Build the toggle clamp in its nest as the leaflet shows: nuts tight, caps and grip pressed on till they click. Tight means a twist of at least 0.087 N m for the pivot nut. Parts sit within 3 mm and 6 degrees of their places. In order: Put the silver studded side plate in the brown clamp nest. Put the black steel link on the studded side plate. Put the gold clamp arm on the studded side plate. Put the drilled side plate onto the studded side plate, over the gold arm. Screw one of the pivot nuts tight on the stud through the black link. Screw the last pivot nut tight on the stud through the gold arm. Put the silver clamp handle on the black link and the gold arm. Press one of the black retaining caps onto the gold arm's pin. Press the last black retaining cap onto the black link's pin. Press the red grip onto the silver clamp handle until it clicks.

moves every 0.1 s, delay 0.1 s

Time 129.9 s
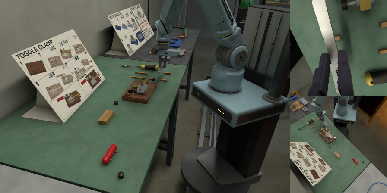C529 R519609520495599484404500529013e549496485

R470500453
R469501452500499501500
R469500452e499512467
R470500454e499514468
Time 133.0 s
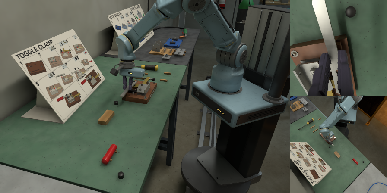C529 R479615471495598483404500528013e540516453

R500502500
hold
R500502500
R500503500
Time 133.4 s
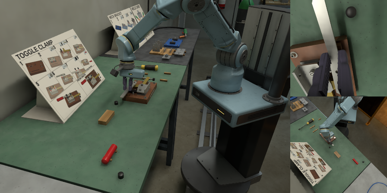C529 R479616471495598483404500528013e540516453

R500504500
R500504501
R500504501
R500504500
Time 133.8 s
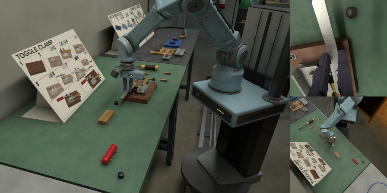C529 R479617471495598483404500529013e539517453

R500504500
hold
hold
hold
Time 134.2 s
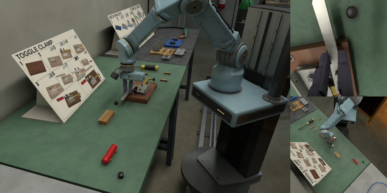C529 R479619471495598483404500528013e538518453

R500500500500501500514
R500500500500500500507
hold
hold
hold
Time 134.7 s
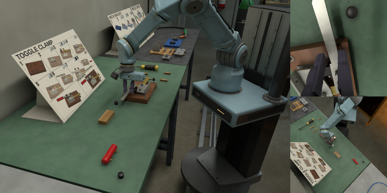C529 R479619471495598483404500528020e538518453

hold
R499499500
R498496500
R499490500
R499484499500498500505
R498481496501483500500
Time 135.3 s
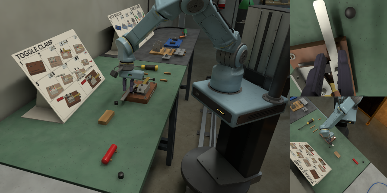C529 R478616471495598483404500528020e539517453

R495482492501466500503
R493487489502456500500
R492494488503453500500e492502508
R491498487502452500500e491505506
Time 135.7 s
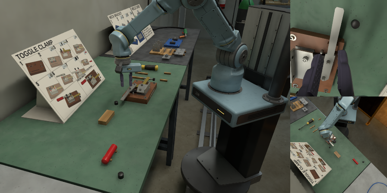C529 R476609467503599485403499477024e540513458

R491500488502452500503
R492502489502452501500
R492504489501452501500
R492507490501452502500
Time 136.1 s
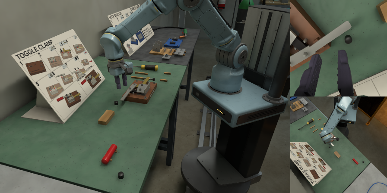C529 R473609462510599493443500418027e536515461

R492510491501453502500
R494513493501459502500
R496514496500467501500
R498511498500477501500
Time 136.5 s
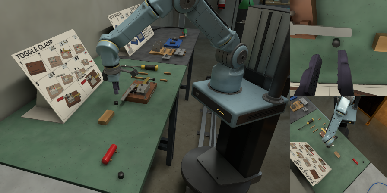C529 R470614458509600501505501400027e532518463

R499508499500486501500
R500504500
R500501501500499500500
hold
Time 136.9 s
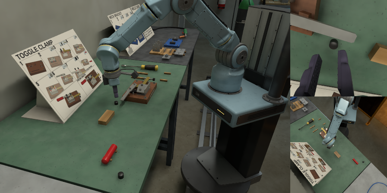C529 R469617458508600503523501403027e530519464

R500500500
R500501500
R500505500
R500509500
R499516500499500500500
R499520499
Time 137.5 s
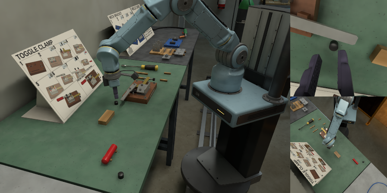C529 R469619458508600503523501403027e530520463

R499520500
R500515500
R500508501
R500504502
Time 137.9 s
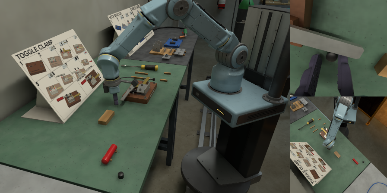C529 R469627458508600502523500403027e526524463

hold
hold
R500500500500500500472
hold
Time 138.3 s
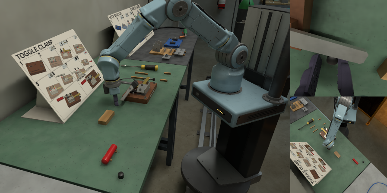C529 R469628459508600502523500403027e526524463

hold
hold
hold
hold
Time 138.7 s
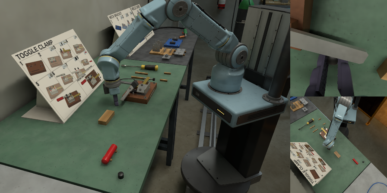C529 R469628459508600502523500403016e526524463

hold
hold
R500492500
R500483501e507491499
R504470505500497500500
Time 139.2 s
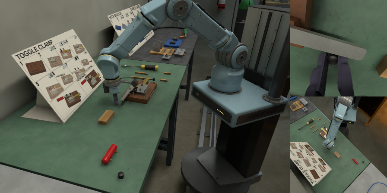C529 R469624459508600502523500403016e527523463

R509462511500493500500
R518467525500489500500
R526480536500486500500
R529491542500485500500
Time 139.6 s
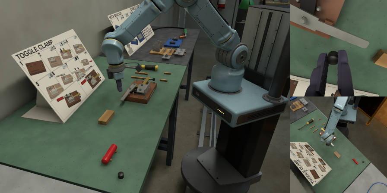C529 R474612467507600503535500406016e533513468

R530497541500486500500
R527502536500489499500
R521504530500492500500
R514506520500495500500
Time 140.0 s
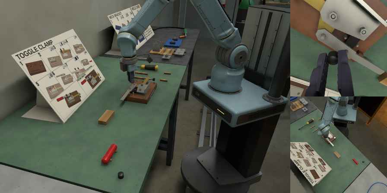C529 R486611483507600504552500414016e539504479

R508507510
R503505504501499500500
hold
hold
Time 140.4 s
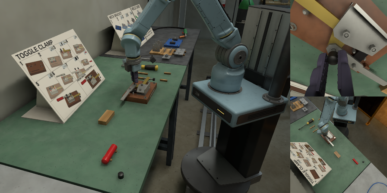C529 R489614488506600505555500416016e540503482

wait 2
R500501500
R499502500500500499500
R499504500
R500505500
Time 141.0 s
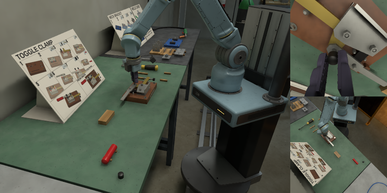C529 R489614488507600505555500416016e539504482

R501505500
R500505500
R500505500
R500505500
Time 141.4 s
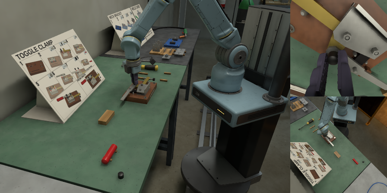C529 R489616488507600505555500416016e538504481

R501506500
R501506500
hold
hold
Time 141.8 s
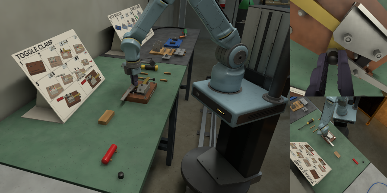C529 R489618488507600505555500416016e537505481

R501502499500500499514
R501501499499500499507
hold
R500501500500500500500
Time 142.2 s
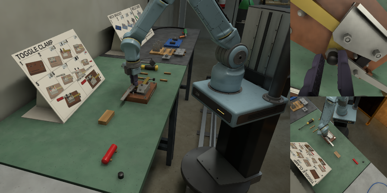C529 R489618488507600504555499416023e537505482

hold
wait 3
R500499499
R501497498
R501490499
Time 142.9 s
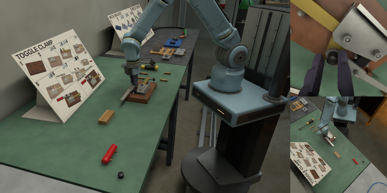C529 R489618488507600504555500416023e537505482

R500484497500501500500
R498481483500507500500
R497483466500514500500
R497490453501519499500e508503470
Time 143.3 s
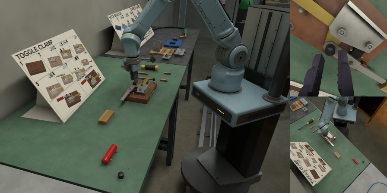C529 R489612484507600504551500414023e541502480

R496496448501524499500e505508465
R496500447500527499500e503510466
R497500448500530500505e503511468
R497501449500532499500e504513469
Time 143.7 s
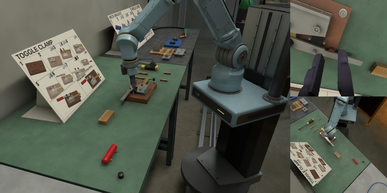C529 R488609463509600502519500402023e544505467

R496501450500533499500
R496501450499534499497
R496500450499535500500
R496500451499536500500
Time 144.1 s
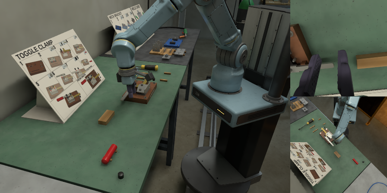C529 R487609441510599496469500405027e546511453

R496500450499537499500
R496501451499537499500
R495501452499536500500
R495501451498536500500
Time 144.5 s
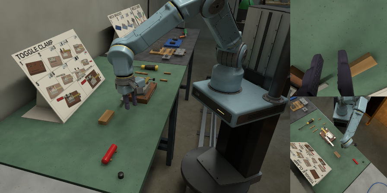C529 R485609419508599490424500435025e549518440

R495501450498536500506
R495501451499535500500
R496500450499534500500
R495500449498532501497
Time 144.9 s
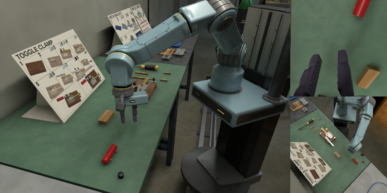C529 R483609398502599486401500483031e554529428

R494501449498531501500
R494503448498529501500
R494506451499525501500
R496512460499520501500
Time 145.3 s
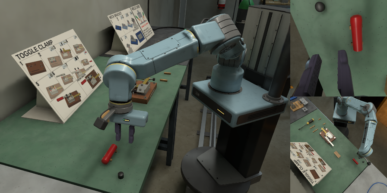C529 R482609375495599485405500530028e555543418

R497518470499515501500
R497517483499509501500
R497513495499505501500
R498507500
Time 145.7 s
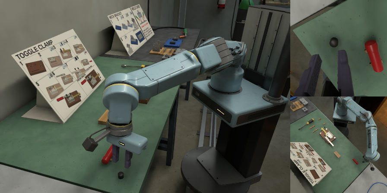C529 R481616361491599486414499551028e552558415

hold
hold
hold
hold
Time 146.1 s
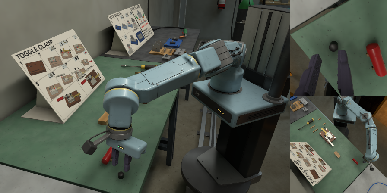C529 R481617361490598485415499553028e552558415

hold
R500504501
R500509501
R500516500500500499500
R500520500
R500518500
